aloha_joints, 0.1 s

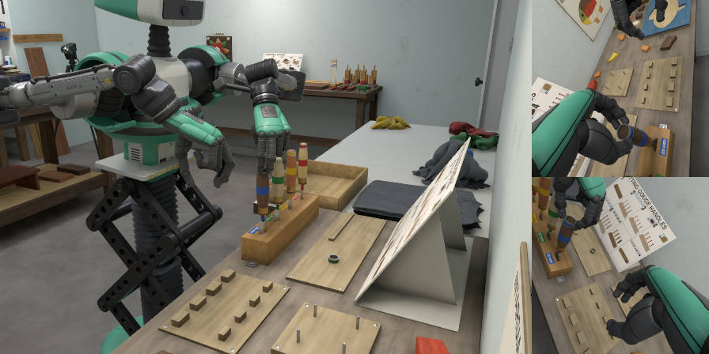R joints 66 95 -49 109 109 -66 -21, 437 -384 255, 0 0 -100, 82 57 0, 34, tips 15 22 125, 24 71 126, 6 71 126, -10 41 66, -21 39 59. L joints 90 8 -76 92 67 -71 34, 450 -172 225, -4 -1 -100, -65 76 1, 20, tips 15 -28 124, 24 -63 126, 6 -63 125, -10 -41 60, -21 -40 54. Torso joints 275. Base. Camera 901 -1038 524, -43 84 -32, 89 45 0
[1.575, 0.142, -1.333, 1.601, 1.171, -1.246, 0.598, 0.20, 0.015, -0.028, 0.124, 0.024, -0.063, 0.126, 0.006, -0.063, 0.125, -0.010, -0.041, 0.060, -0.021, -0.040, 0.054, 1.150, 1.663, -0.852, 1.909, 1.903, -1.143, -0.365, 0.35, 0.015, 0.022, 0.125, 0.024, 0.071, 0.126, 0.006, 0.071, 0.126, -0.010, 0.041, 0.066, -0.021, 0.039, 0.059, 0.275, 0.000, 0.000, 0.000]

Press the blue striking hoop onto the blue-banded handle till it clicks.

[1.575, 0.142, -1.333, 1.601, 1.171, -1.246, 0.598, 0.19, 0.015, -0.028, 0.124, 0.024, -0.063, 0.126, 0.006, -0.063, 0.125, -0.010, -0.042, 0.059, -0.021, -0.041, 0.053, 1.150, 1.663, -0.852, 1.909, 1.903, -1.143, -0.365, 0.35, 0.015, 0.022, 0.125, 0.024, 0.071, 0.126, 0.006, 0.071, 0.126, -0.010, 0.041, 0.066, -0.021, 0.039, 0.059, 0.275, 0.000, 0.000, 0.000]
